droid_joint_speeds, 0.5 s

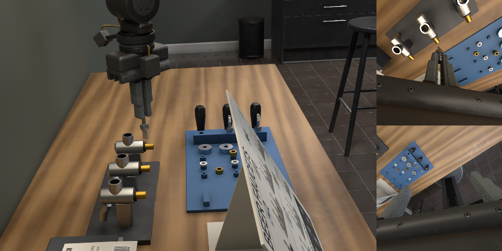R joints 150 -9 -131 96 -29 53 -157, 456 20 511, 0 0 -100, 0 -100 0, 110. L joints 94 60 -112 91 -71 2 94, 489 492 195, 0 -1 -100, -44 -90 1, 6. Torso joints 908. Camera 67 1291 552, 35 -85 -40, -93 -36 -5

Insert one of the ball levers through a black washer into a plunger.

[0.00, 0.00, 0.00, 0.00, 0.00, 0.00, 0.00, 0.00, -0.06, 0.06, -0.05, -0.62, 0.06, 0.20, -0.65, 1.00, -0.001]
